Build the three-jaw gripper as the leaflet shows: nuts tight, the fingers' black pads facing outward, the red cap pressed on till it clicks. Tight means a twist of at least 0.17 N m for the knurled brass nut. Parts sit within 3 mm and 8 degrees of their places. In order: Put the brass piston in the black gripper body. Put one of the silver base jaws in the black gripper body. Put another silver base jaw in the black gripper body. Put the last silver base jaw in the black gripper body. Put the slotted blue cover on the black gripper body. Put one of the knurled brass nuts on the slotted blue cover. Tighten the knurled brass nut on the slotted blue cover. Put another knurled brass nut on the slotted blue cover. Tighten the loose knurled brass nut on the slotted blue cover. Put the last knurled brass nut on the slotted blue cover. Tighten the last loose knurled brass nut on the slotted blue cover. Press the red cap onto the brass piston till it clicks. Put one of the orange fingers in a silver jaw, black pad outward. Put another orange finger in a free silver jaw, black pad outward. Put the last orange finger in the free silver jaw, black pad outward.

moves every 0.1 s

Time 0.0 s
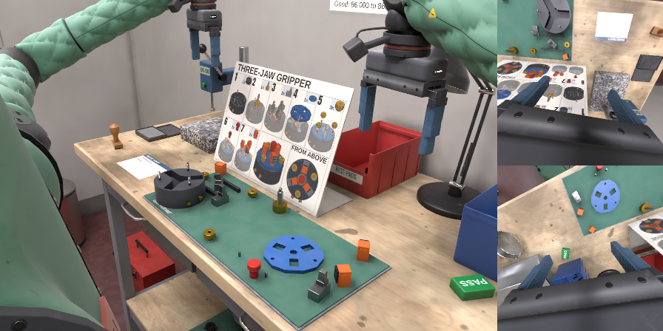C524 R559560402500600500450500587110e610554298 L475552526500600500450500587110e367549484

R499499498 L499498498
B500500505
B500500517
R499498499 B500500534
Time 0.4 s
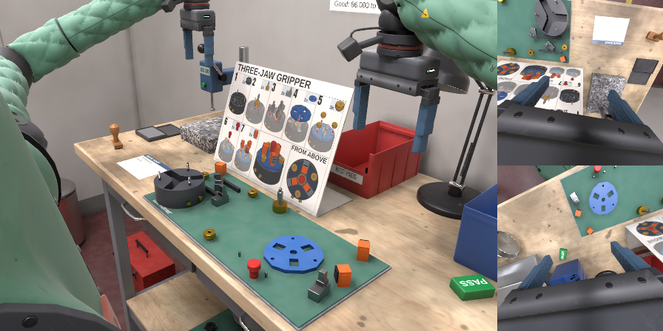C524 R556560405500600500448500585110e610554301 L468552527500600500448500585110e364549483

B500500549
B500500561
B500500568
B500500570
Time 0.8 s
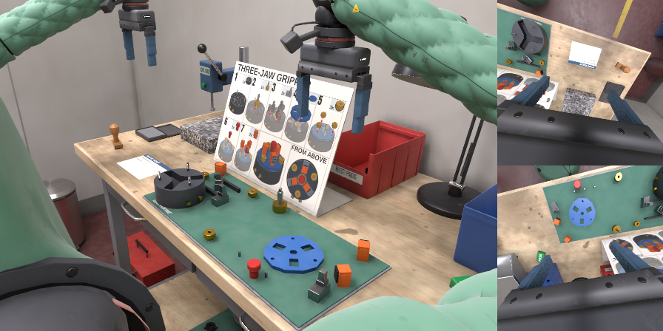C524 R534560425500600500433500574110e607554330 L426553529500600500433500575110e334549468

B500500569
B500500562
B500500549
B500500535
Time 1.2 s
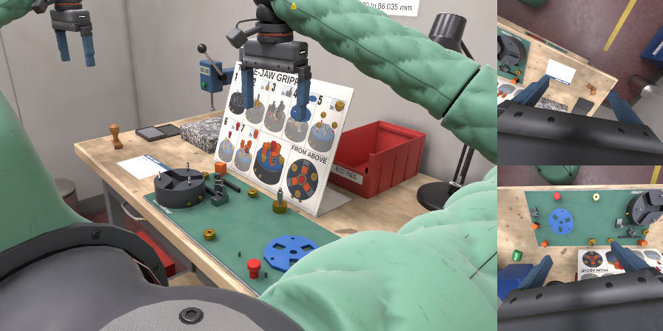C524 R514560438500600500423500564110e599554359 L392552525500600500423500564110e307549448

B500500517
hold
hold
hold
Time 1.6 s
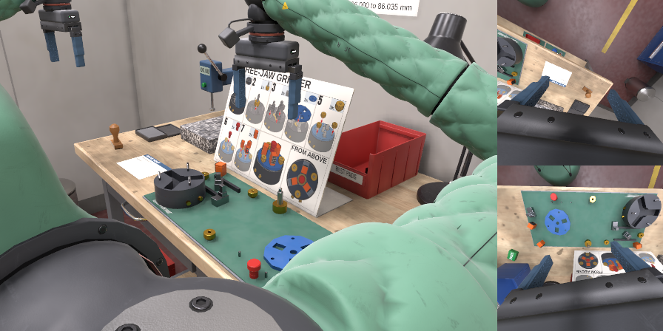C524 R511560441500600500421500561110e597554363 L386552524500600500421500561110e302549444

hold
R501507502e499495501 B500500500
R504517507500501500460e505487495
R508528512500501500460e507478492 L501498498
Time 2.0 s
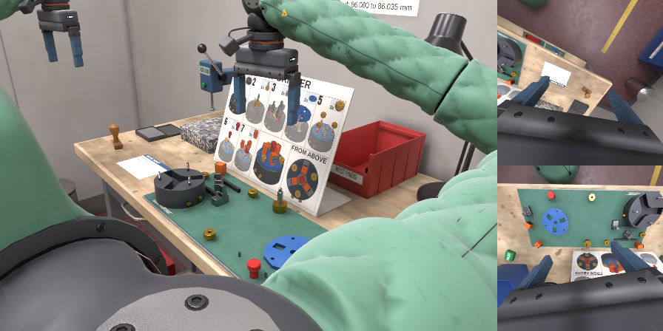C524 R511564442500600500421501562110e598551362 L385552524500600500421500561110e302549444

R509536516500501500460e506470492
R510542519501502500460e503470495 Le506505506
R512544520501503500460e499492501
R511542519501502500475e496513506 Le504500504
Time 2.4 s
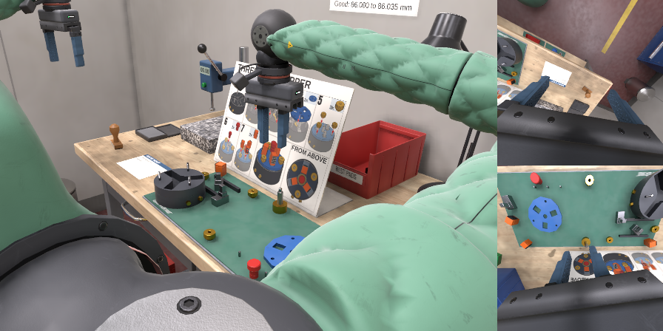C524 R516583451501600499423501564030e601541359 L385552524500600500421500561110e302549444

R510545519501502501500e493525510
R509543518 Le506508507
R509538517501502500500
R507535512
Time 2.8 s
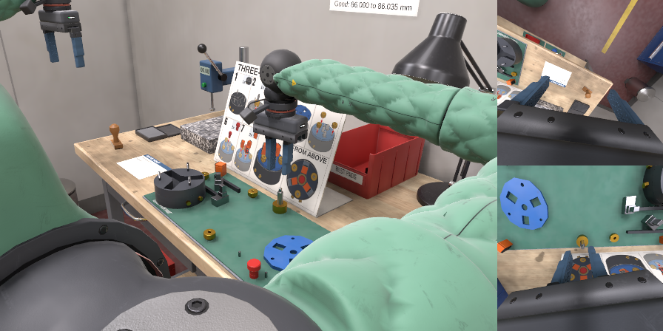C524 R520601459500600500425500566030e600551361 L386553524500600500421500561110e302549444

R505524509
R503518504
R502511501
R501504500
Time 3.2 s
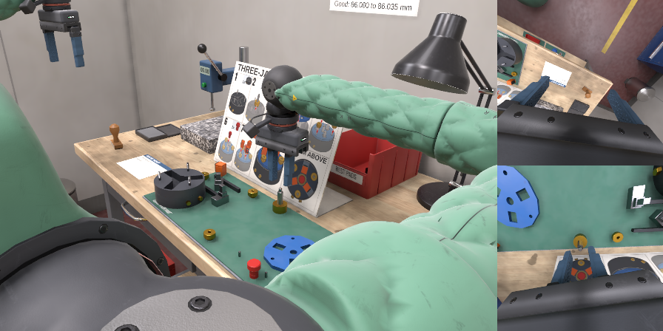C524 R521608461500600500425500566030e599555361 L385552524500600500421500561110e302549444

hold
hold
R499499499
hold
hold
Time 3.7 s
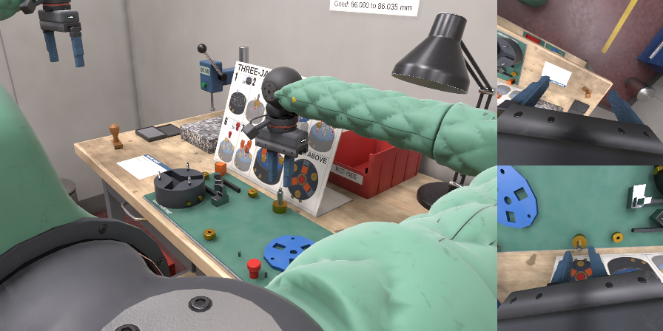C524 R521609462500600500425500566030e599556362 L385552524500600500421500561110e302549444

hold
R501498498
hold
R501497497
hold
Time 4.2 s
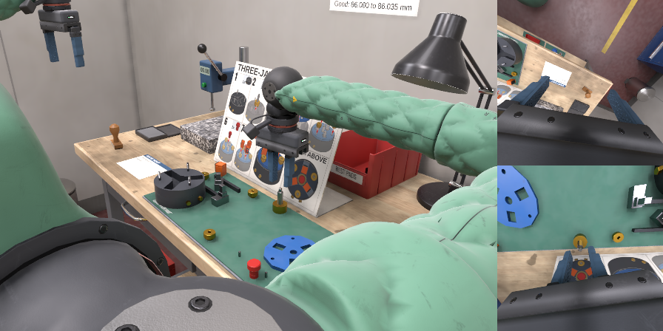C524 R521608461500600500425500566030e599556361 L385552524500600500421500561110e302549444

R501497497
hold
hold
hold
R500508499500501500500
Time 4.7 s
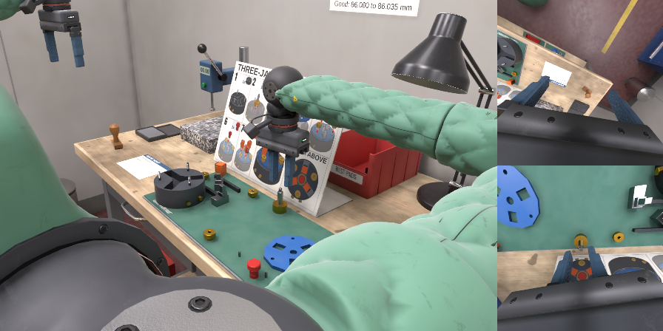C524 R521608461500600500425500566030e599555361 L385552524500600500421500561110e302549444

R500517500
R500523500
R500521499
R500517498500500500500
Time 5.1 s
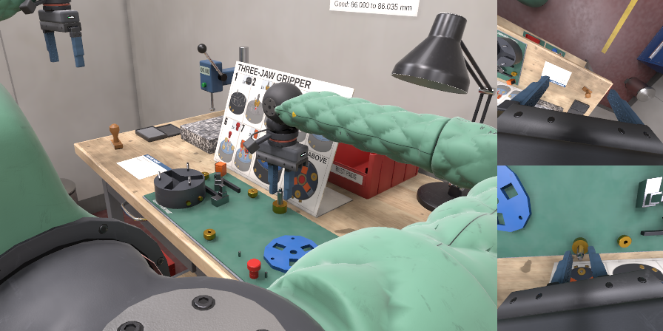C524 R521616462500600500426500567030e599560361 L385552524500600500421500561110e302549444

R500511498
R500505498
hold
hold
R500498499500500500470
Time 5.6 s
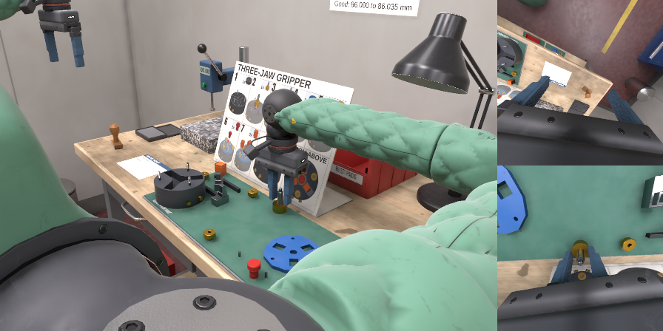C524 R521620461500600500426500567030e599562361 L385552524500600500421500561110e302549444

hold
hold
hold
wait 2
R500497499
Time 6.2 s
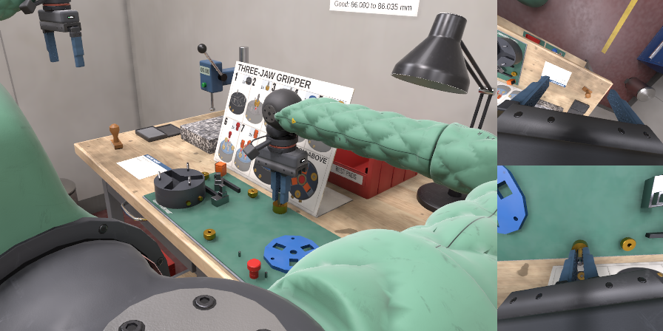C524 R521620461500600500426500567012e599562361 L385552524500600500421500561110e302549444

R500487499
R500474499
R497459499
R491451500
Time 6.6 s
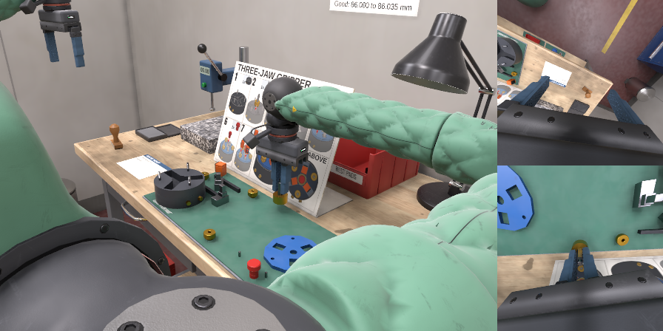C524 R521611462500600500426500567012e599557362 L386552524500600500421500561110e302549444

R473458506
R456473512
R446487514
R445491515
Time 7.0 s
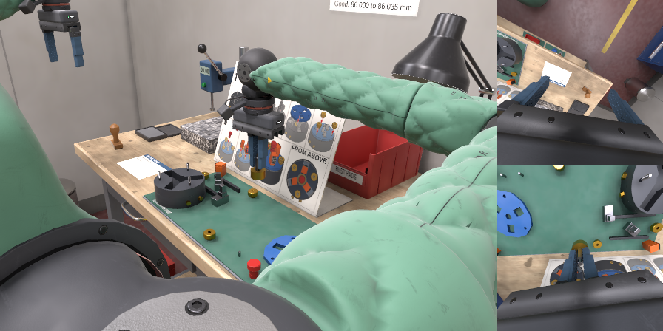C524 R505599466500600499426501567012e589551372 L385552524500600500421500561110e302549444

R443492515
R445492514
R444492514
R444493514
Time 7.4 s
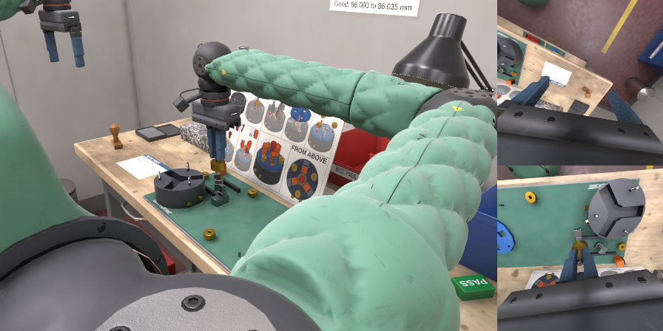C524 R482597473500600499426501567012e573549386 L386552524500600500421500561110e302549444

R446497514
R449503513
R465513509
R482521504
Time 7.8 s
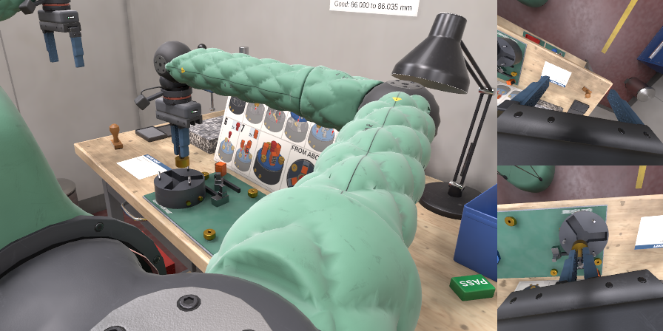C524 R461599479501600499426501567012e557549395 L385553524500600500421500561110e302549444

R495521500
R500515498
R500506498
hold
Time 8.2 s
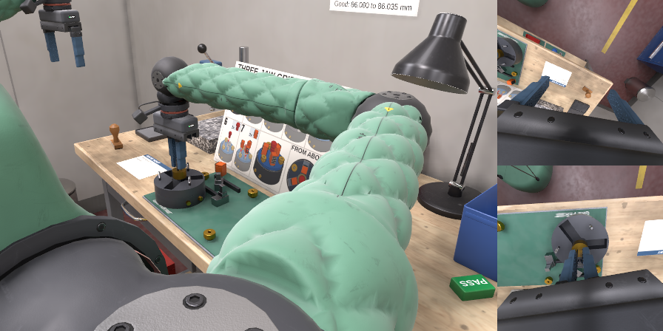C524 R460607480500600500426500567012e556553396 L386552524500600500421500561110e302549444

hold
hold
hold
hold
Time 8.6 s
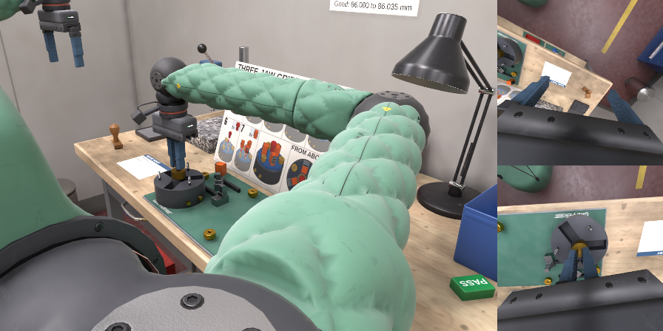C524 R460606480500600500426501567012e556553396 L385552524500600500421500561110e302549444

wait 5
R500498499
hold
hold
R500498498
hold
hold
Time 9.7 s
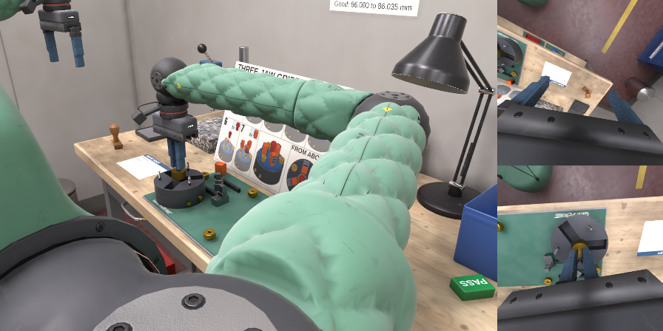C524 R460607480500600500426500567012e556553396 L385552524500600500421500561110e302549444

R500498498
R500498497
R500499497
R500500498
R500500498
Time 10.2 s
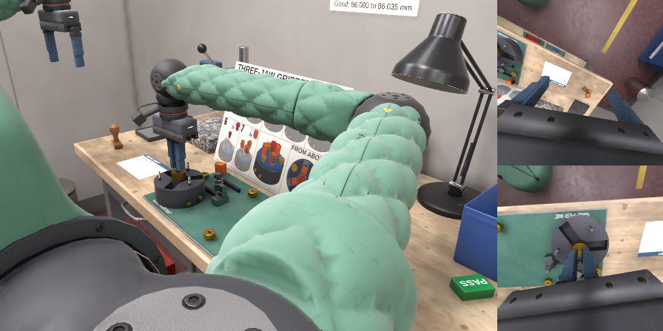C524 R460607479500600500426500567012e556554396 L385552524500600500421500561110e302549444

R500501498
R501502498
R500503498
R500504498 L500498498
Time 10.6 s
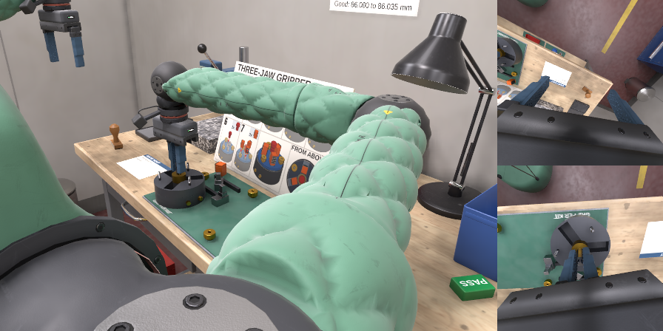C524 R460609479500600500426501567012e556554396 L385552524500600500421500561110e302549444

R500503499
R500503498
R500503498
R500503498
